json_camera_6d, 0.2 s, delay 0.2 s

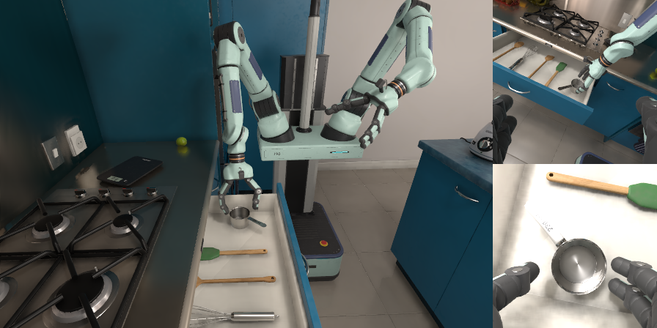R -23 165 1003, 7 98 17, -99 9 -13, 92, tips 0 -58 177, 15 56 178, -15 56 178. L 342 -133 877, -80 59 11, -40 -66 64, 152, tips 0 92 177, 15 -91 178, -15 -91 178. Camera 681, -2 -89 -46
{"right": {"position": [-0.023, 0.165, 1.003], "rotation": [0.146, 0.156, -0.977, -0.987, 0.090, -0.133], "gripper": 0.092, "thumb": [0.000, -0.058, 0.177], "index": [0.015, 0.056, 0.178], "middle": [-0.015, 0.056, 0.178]}, "left": {"position": [0.342, -0.133, 0.877], "rotation": [-0.453, -0.461, -0.763, -0.400, -0.660, 0.636], "gripper": 0.152, "thumb": [0.000, 0.092, 0.177], "index": [0.015, -0.091, 0.178], "middle": [-0.015, -0.091, 0.178]}}

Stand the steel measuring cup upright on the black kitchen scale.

{"right": {"position": [-0.025, 0.197, 1.008], "rotation": [0.145, 0.153, -0.977, -0.987, 0.088, -0.133], "gripper": 0.077, "thumb": [0.000, -0.050, 0.177], "index": [0.015, 0.047, 0.178], "middle": [-0.015, 0.047, 0.178]}, "left": {"position": [0.342, -0.134, 0.877], "rotation": [-0.453, -0.461, -0.763, -0.399, -0.660, 0.636], "gripper": 0.152, "thumb": [0.000, 0.092, 0.177], "index": [0.015, -0.091, 0.178], "middle": [-0.015, -0.091, 0.178]}}
